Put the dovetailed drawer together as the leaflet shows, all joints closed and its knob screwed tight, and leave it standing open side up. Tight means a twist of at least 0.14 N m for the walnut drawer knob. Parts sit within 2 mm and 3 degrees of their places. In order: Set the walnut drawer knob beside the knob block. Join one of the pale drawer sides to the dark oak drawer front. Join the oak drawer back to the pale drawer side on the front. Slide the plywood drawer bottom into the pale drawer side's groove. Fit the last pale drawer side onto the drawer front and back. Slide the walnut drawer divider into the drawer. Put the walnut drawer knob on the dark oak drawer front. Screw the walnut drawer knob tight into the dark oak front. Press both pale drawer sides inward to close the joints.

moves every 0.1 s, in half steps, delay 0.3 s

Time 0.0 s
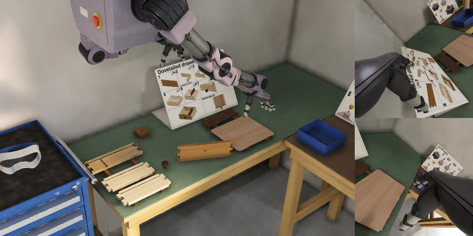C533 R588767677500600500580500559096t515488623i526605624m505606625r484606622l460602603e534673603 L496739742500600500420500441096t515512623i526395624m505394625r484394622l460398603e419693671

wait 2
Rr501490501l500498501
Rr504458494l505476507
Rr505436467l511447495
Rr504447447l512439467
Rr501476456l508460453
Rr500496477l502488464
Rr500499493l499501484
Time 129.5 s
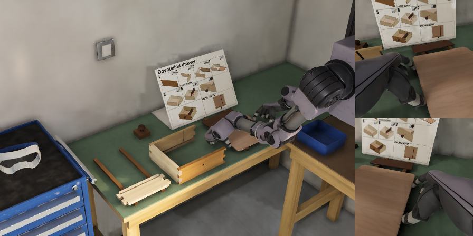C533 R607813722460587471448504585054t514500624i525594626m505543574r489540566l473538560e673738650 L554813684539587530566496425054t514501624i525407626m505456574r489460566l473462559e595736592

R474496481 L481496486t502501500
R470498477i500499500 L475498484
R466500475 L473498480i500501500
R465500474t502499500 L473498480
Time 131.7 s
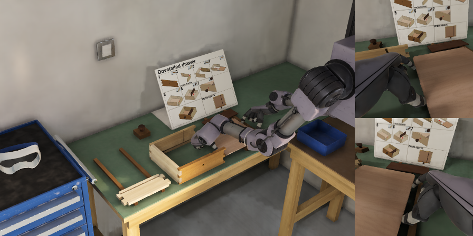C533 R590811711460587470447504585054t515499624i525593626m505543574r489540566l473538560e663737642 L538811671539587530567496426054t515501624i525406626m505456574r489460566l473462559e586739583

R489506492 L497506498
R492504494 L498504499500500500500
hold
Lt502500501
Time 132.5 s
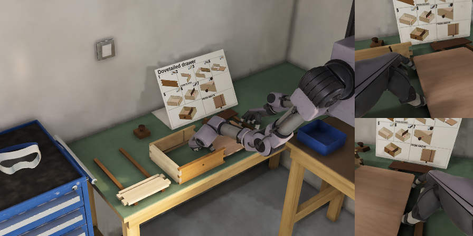C533 R588813709460586470447505585054t515499624i525593626m505543574r489540566l473538560e661736642 L535813670539587530567495426054t515501625i525406626m505456574r489460566l473462559e584739583

R493502492 L499498502m500500499
R492502491 L496500499t500501499r500500498l500500499
R492502491i500500499 L497502498500502500500
R489502492 L497502498
R490502493 L497502498t501499500m500500499
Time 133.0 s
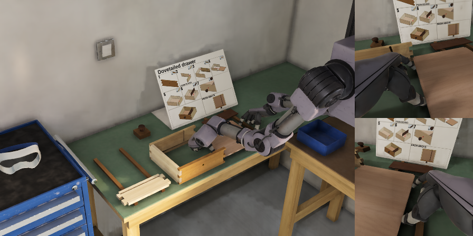C533 R587813709460587470447505585054t515499624i525593626m505543574r489540566l473538560e661736642 L535812669539587530567495426054t514501625i525408626m505456574r489460566l473462559e584739583

R490502493i500499500 L497502498t501498500
R490502493 L497502498
R490500493 L497500498
R490498493t502501500
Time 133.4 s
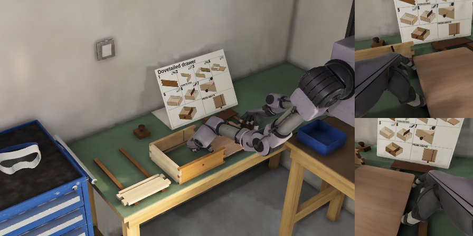C533 R586813708460586470447505585055t515499624i525593625m505543574r489540566l473538560e660736642 L534813669539587529566495425054t514501624i525408626m505456573r489460564l473462558e583738583

L500498500
R495500496i500500501 Li500501500
Rt501501500 L503500502m500500501
Ri500500501
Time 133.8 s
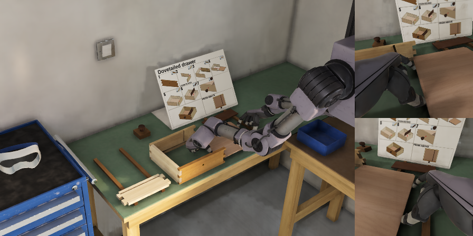C533 R585813707460586470447505585055t516498624i525592625m505543574r489540566l473538560e660736641 L532813668539587529566495425053t514500624i525407625m505456572r489460564l473462558e582738582

Ri500501500
R494500495 L500500500
R490500493i500501500 L497500498
R486500492i500501500 L494500495500500500500
R486500492502498501500i500502500 L495500494
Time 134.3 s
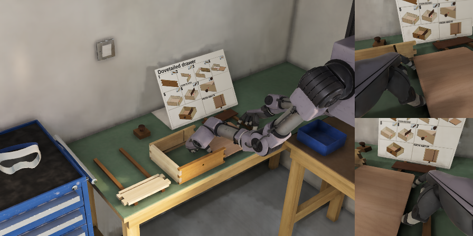C533 R585813707460586470447505585054t515499624i525593626m505543574r489540566l473538560e659736641 L532813667539587529567495426053t514500624i525407625m505456573r489460564l473462558e582738582

R495500496t502496501i501506500 L495500494t501503501i500498501r500500501
R504500501t502492500i501509499 L493498492503500500500t501508500i501492500m500500501l500500501
R506496505t502491500i501509499 L494496495t501512499i501489499
R510490507i500504499 L494490495500500500500r500500501
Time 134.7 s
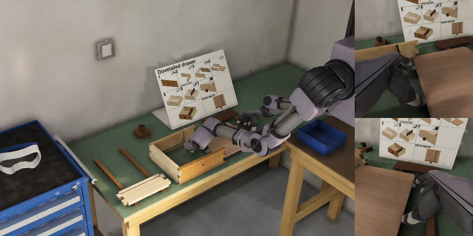C533 R583814706460587470446504584054t515499624i525594626m505543574r489540566l473538560e658735641 L531813666539587529567495426053t514500624i525407625m505456573r489460564l473462558e581738581

R520484513501496496500t499500500i500498500 L495476496
R538480519505490494500 L495458496
R562482531510482487500t498502500 L495442496
R584486541516474482500t499501500 L496426499
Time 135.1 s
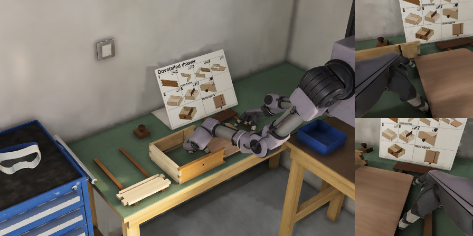C533 R585812707461587470446505584068t517491624i526602625m505543574r489540566l473538560e660736641 L529811665539587530567495426071t515512623i526396625m505456574r489460566l473462559e581739579

R604492548520466477500 L493426502499504504500
R611494548520462477500 L491436506496508509500
R617492548518458476500 L487454510492512514500
R614488545518456476500 L484470515491514516500
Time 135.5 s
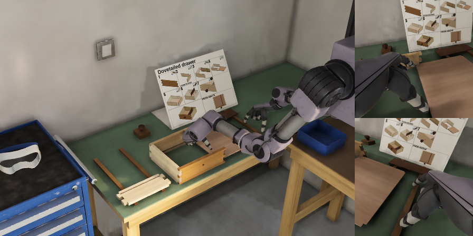C533 R599809713473592473435504576064t515493624i525600625m505543574r489540566l473538560e666738642 L528799665539587530567496426071t515512623i526396625m505456574r489460566l473462559e582741576

R615482544518456476500 L486488515491514516500
R611478538517456478500 L490496510493512512500
R602476531516458479500
R587478528512462481500
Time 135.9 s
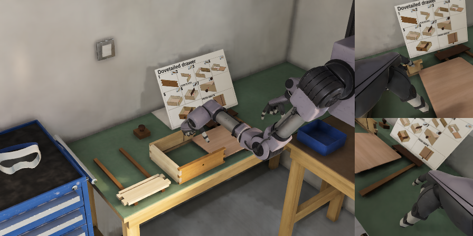C533 R623807723496598482416507554064t515493624i525600625m505543574r489540566l473538560e678740648 L525791666532592522561498421071t515512623i526396625m505456574r489460566l473462559e582740578

R566482519508470486500
R542486514504482491500
R521494506502492497500
hold
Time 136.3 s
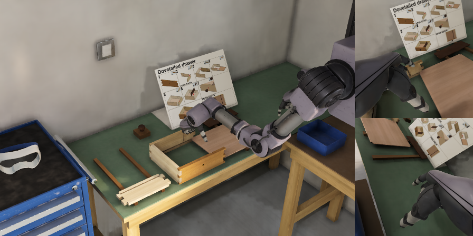C533 R644803729514599493406515530064t515493624i525600625m505543574r489540566l473538560e689739653 L524791667529594519558499418071t515512623i526396625m505456574r489460566l473462559e581738581

hold
hold
hold
B500501501
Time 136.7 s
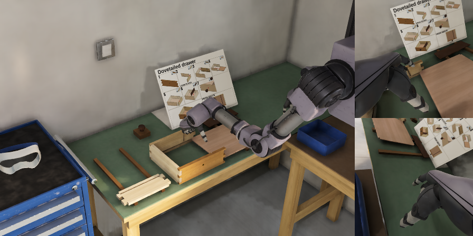C533 R648802730516599496405517525064t515493624i525600625m505543574r489540566l473538560e692739655 L524791667529594519558499418071t515512623i526396625m505456574r489460566l473462559e581738581

B501509504
B502524509
L494498498499500502500 B503540514
L488498493 B503552519
B503559522
B503561522
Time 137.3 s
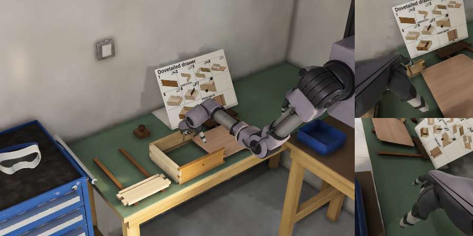C533 R641801728517599496404517524064t515493624i525600625m505543574r489540566l473538560e683739651 L519791663529594520559499419071t515512623i526396625m505456574r489460566l473462559e574738575

B503556520
B503546517
B502534513
B501518507
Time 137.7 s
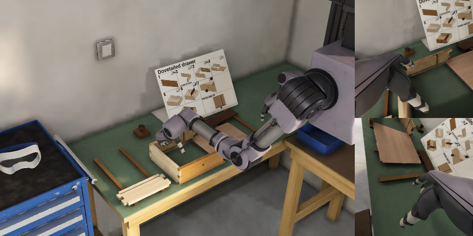C533 R614802714517599497403517518064t515493624i525600625m505543574r489540566l473538560e664739642 L496791643527594521563499423071t515512623i526396625m505456574r489460566l473462559e559738561

hold
hold
hold
hold
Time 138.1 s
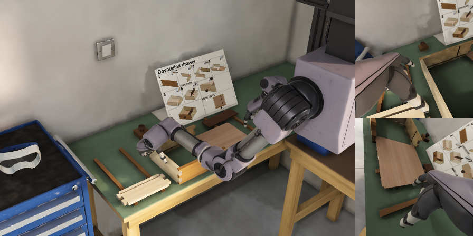C533 R596802704517599497403517515064t515493624i525600625m505543574r489540566l473538560e649739634 L480791628526594522566499425071t515512623i526396625m505456574r489460566l473462559e546738549

hold
hold
hold
hold
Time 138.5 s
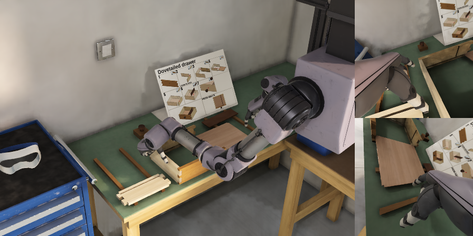C533 R597802705517599498403517515064t515493624i525600625m505543574r489540566l473538560e649739635 L481791629526594522566499425071t515512623i526396625m505456574r489460566l473462559e547738549

hold
hold
hold
R499514501 L504520504
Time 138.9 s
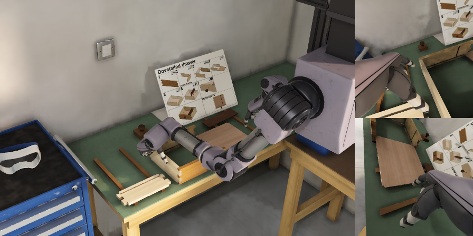C533 R597802705517599497403517515064t515493624i525600625m505543574r489540566l473538560e649739634 L481791629526594522566499425071t515512623i526396625m505456574r489460566l473462559e547738549

R497530503 L509542508
R497536503 L515562511
R496534502 L515568511
R493526496 L513560509
R490518493 L510542510
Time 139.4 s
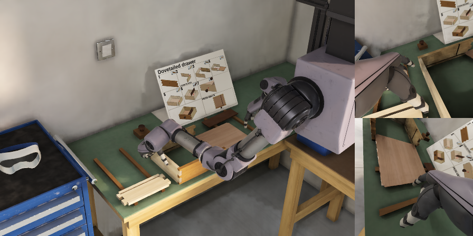C533 R597804705517599497403517515064t515493624i525600625m505543574r489540566l473538560e648738635 L482795629526594522566499425071t515512623i526396625m505456574r489460566l473462559e547738550

R487508491 L512522511
R485502489 L517512511
R481500485 L519504515
R478502482i500500501 L522502515
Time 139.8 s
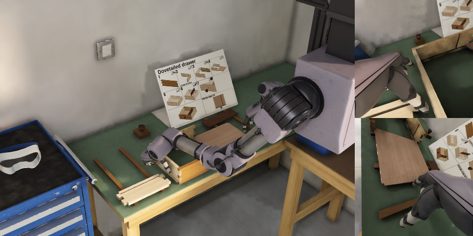C533 R595810705517599497403517515064t515493624i525600625m505543574r489540566l473538560e645738635 L484806632526594522566499425071t515512623i526396625m505456574r489460566l473462559e546736553

R477500481 L525500518
R478500482 L525500518
R478500482 L523500516
R475500482 L523500516
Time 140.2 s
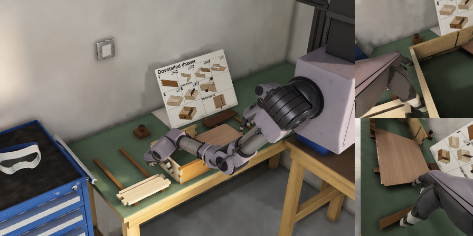C533 R592810702517599497403517515064t515493624i525600626m505543574r489540566l473538560e643738633 L488808634526594522566499425071t514512623i526395624m505456574r489460566l473462559e549736555

R477498484i500500499 L520502513t502500500
R478498482 L516502512
R481496485i500502498 L510500510
R485494489
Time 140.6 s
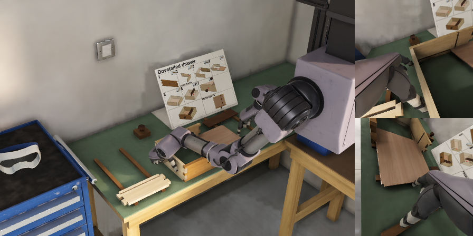C533 R586810698517599498403517515064t515493624i525599627m505543574r489540566l473538560e640739630 L493808637526594522566499425071t514512623i526395624m505456574r489460566l473462559e553737557

R485494489i501503499
R481496488 Li500501500
R478500482 Li500502500
R480500484i500503500 L500500500i500503501
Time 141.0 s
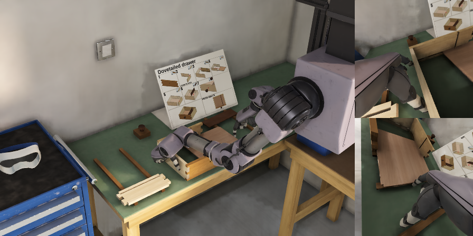C533 R583810695517599498403517515063t515493624i525598625m505543574r489540566l473538560e638740628 L494808639526594522566499425071t515512623i526395624m505456574r489460566l473462559e553737557

R481502485 Li500504501
R481506485i500501500 Li500505502
R478506485 Li500505501
R474504481i500499500 Lt502500499i500504501
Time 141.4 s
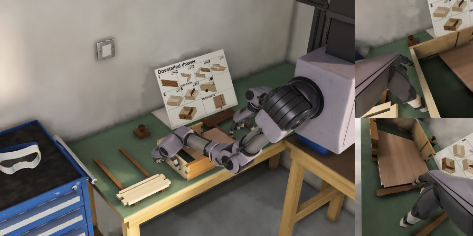C533 R579809693517599498403517515064t515493624i525601625m505543574r489540566l473538560e636740626 L494808639526594522566499425071t515512623i526397625m505456574r489460566l473462559e553737558

R471502478 Li500504501
R471502476
R468500476 Lt501499500
R467500474 Lt501497501i500502500
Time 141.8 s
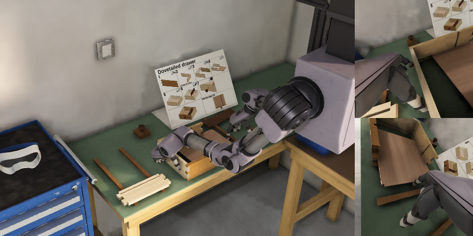C533 R574810689517599497403517515064t515493624i525600625m505543574r489540566l473538560e632740624 L494808639526594522566499425068t515512623i525401626m505456574r489460566l473462559e553737558

R467500474i500500501 Lt501496502
R469500477 Lt501495502i500501500
R472500480 Lt501497501
R475500482
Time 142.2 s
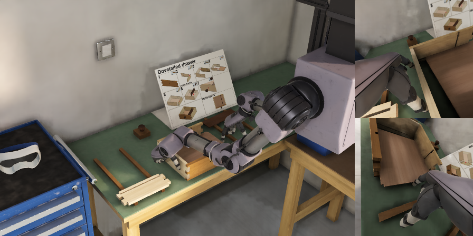C533 R568810684517599497403517515064t515493624i525600625m505543574r489540566l473538560e628739621 L494808639526594522566499425066t516511622i525403627m505456574r489460566l473462559e553737557

R483500486
R488500492i500500499
R491498495
R493498496
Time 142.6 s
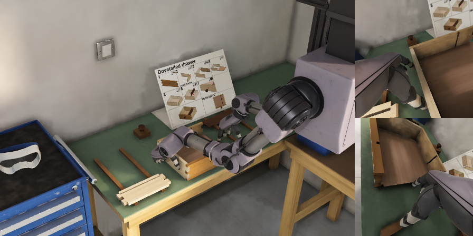C533 R562810680517599497403517515064t515493624i525600626m505543574r489540566l473538560e624738618 L494808639526594521566499425063t516508624i525404627m505456574r489460566l473462559e553737557

R496500496i500503499 Li500501500
hold
hold
Ri501505499 Lt501500500
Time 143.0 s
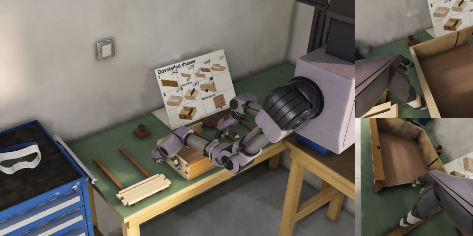C533 R560810678517599498403517515063t515493624i525597626m505543574r489540566l473538560e622738617 L494808639526594522566499425063t516508623i525404627m505456574r489460566l473462559e553737557

hold
Ri501506499
Lt500499500i500502501
R501498501 L499498499
R506494505i501506498 L496490496
R510484510 L493474493t501500500
R516470512i500502499 L490456490t500504500i501496499
R522450515i500497501 L485442484499500501500t499505500i501491498
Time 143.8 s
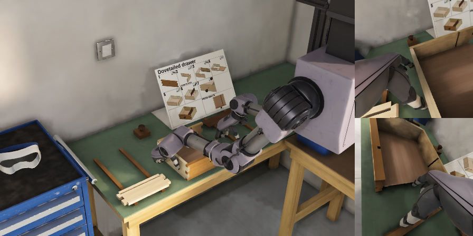C533 R560810679517599497403517515065t515493624i526601625m505543574r489540566l473538560e623738617 L494807638526594522566499425061t516507623i525406627m505456574r489460566l473462559e553737557

R525432518t500502500i500494501 L481436474496502504500t499499501i501495499
R527414517500502503500t500506500i499491501 L470444453492504509500i500498499
R532406516500506506500t500509500i499490500 L461462433488506516500
R543398510499508507500t500510500i499490500 L453478410484506520500
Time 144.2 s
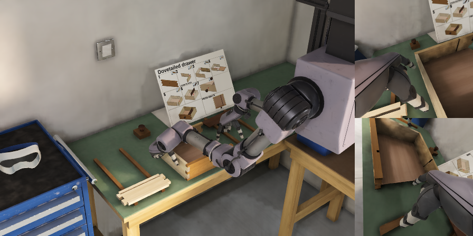C533 R564802681517599498403517515065t515493624i526602625m505543574r489540566l473538560e625739617 L491798636525594521566499425068t515511623i525400626m505456574r489460566l473462559e554739555

R550398505499508510500t500511500i499490500 L453488401481508523500
R552396500499508513500t500511500i499489500 L451490400481508523500
R553400490500508511500t500512500i499489500 L459490415482508522500
R553406481500504508500t500511500i499489500 L471494440486506515500
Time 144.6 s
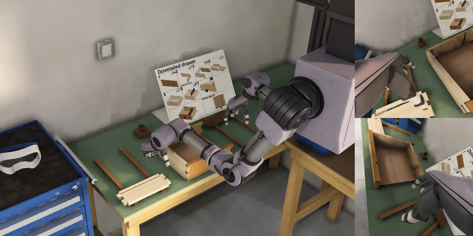C533 R571783684512599498403512519049t515503625i524590626m505543574r489540566l473538560e631742617 L483791621514598512564500423064t515508624i525400626m505456574r489460566l473462559e554742547

R553410473500502508500t500509500i499490500 L482496461492504509500
R547420470502500507500t500507500i500495500 L492498482496502504500
R540434469500498506500t500496500i500499500
R530452476500498503500t500498500i500498500m500500499r500500499l500500499 L500500500
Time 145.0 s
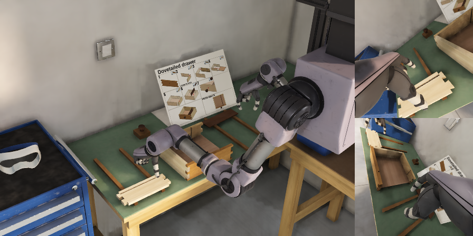C533 R582760680503600499403503523026t515518625i523575626m505543574r489540566l473538560e645745617 L474789604501600501559500419064t515507624i525400626m505456574r489460566l473462559e551744535

R519470485500498503500t499500500m500500499r500500499l500500499
R507488493t500502500i500499500r500500499
R503496497t500503500i500499500
Rt500502500m500500501r500500501l500500501
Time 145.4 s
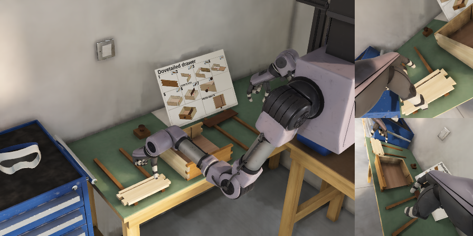C533 R588750675500600501403500522026t515517625i523572626m505544574r489540566l473538559e651746617 L474789604500600500559500419064t515507624i525400626m505456574r489460566l473462559e551744535

Rt500502500i500498500
R500500500t500502500m500500499r500500499l500500499
Rt500502500i500501500m500501500r500500501l500499500
Ri500501500m500500501r500500501l500499500 L501500501
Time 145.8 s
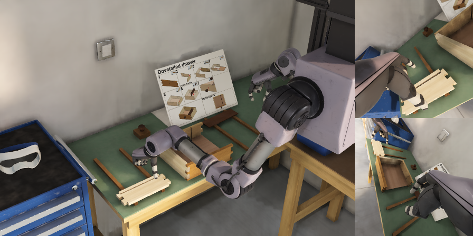C533 R589749675499600500402499522022t515520625i523570626m505543574r489540566l473538560e652746618 L474789604500600500559500419064t515507624i525400626m505456574r489460566l473462559e551744535

R501500499m500500501r500500501l500500501
hold
hold
hold
hold
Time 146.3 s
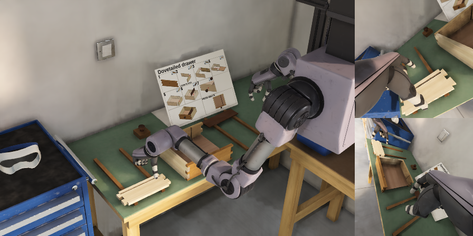C533 R589749675500600500402500522020t515522625i523571626m505544575r489540567l473537560e652746618 L474789604500600500559500419064t515507624i525400626m505456574r489460566l473462559e551744535

Lt500501500i500499500m500500506r500500501
Lt500502500i500497500m500497523r501502515l501502507
Lt500504499i500495499m500474543r500489540l500497530
Lt500504499m500451543r497451554l495472547
Lm500442527r495434540l488438537
Li500499500m500465509r495445516l489444517
